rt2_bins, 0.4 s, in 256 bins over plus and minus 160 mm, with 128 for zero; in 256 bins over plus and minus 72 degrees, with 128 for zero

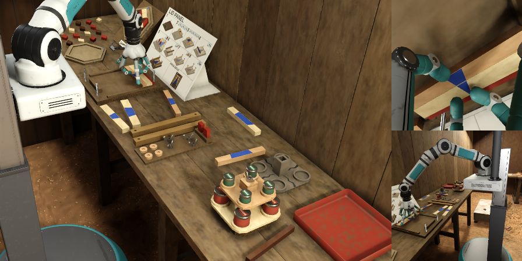R 543 435 850, 3 0 -100, 100 4 3, 35, tips 0 -26 133, 113 -37 129, 15 21 133, -15 20 133, -109 -36 132. Base. Camera -156 -1343 1827, 42 72 -56, 88 -47 5

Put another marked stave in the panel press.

0 103 107 160 128 128 175 184 128 127 128 128 128 128 128 129 128 128 129 128 128 128 128 128 128 128
